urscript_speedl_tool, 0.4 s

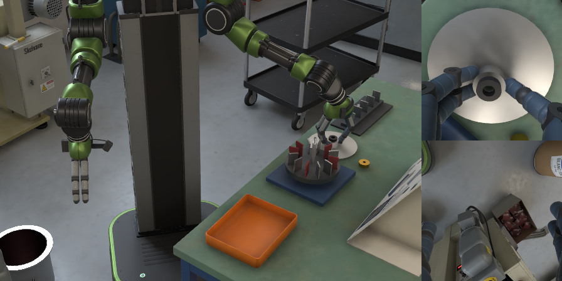R -343 1011 1299, 1 96 -27, 11 -27 -96, 126, tips 0 -75 146, 12 74 147, -12 74 147. L 379 1058 1592, -3 100 0, 99 3 16, 27, tips 0 22 144, 12 -23 146, -12 -22 146. Base. Camera 1084, 0 55 83, 100 0 0

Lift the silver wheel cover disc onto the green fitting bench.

speedl(in_tool([0.000, 0.000, 0.000, 0.00, 0.00, 0.00]), a=5) # right
rq_move(0) # right
set_thumb([0.000, 0.000, 0.000]) # right
set_index([0.000, 0.000, 0.000]) # right
set_middle([0.000, 0.000, 0.000]) # right
speedl(in_tool([0.000, 0.001, -0.022, 0.00, 0.00, 0.00]), a=5) # left
rq_move(169) # left
set_thumb([0.000, 0.022, 0.004]) # left
set_index([0.000, -0.016, 0.001]) # left
set_middle([0.000, -0.019, 0.001]) # left
set_base([0.000, 0.000, 0.000])
